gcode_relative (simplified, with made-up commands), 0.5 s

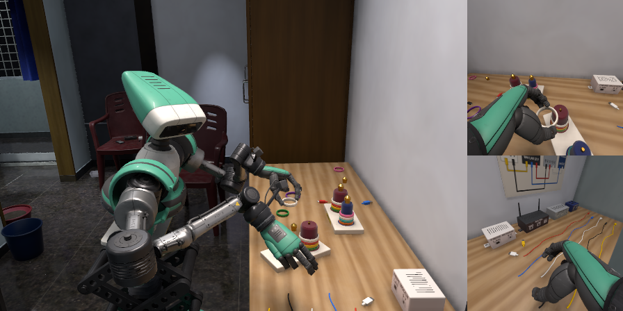R 519 -324 143, 44 24 -87, 48 -88 0, 65, tips 14 7 124, 24 86 126, 7 87 125, -10 40 66, -21 39 59. L 510 -32 182, 32 -46 -83, -89 -46 -8, 44, tips 16 -17 125, 23 -73 125, 6 -79 126, -10 -42 58, -22 -41 53. Base. Camera 394 -1178 742, -5 94 -33, 100 4 -4

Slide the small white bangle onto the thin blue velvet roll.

T1 G91 G1 X0.0 Y0.0 Z0.0 A0.0 B0.0 C0.0 S64.8
T2 G91 G1 X-26.7 Y-73.6 Z-32.1 A-0.1 B0.2 C-4.8 S29.4
T2 M100 (thumb) 0.1 -0.2 -0.4
T2 M100 (middle) 0.1 -1.3 0.1
T2 M100 (ring) 0.1 0.5 2.1
T2 M100 (little) 1.0 1.6 2.2
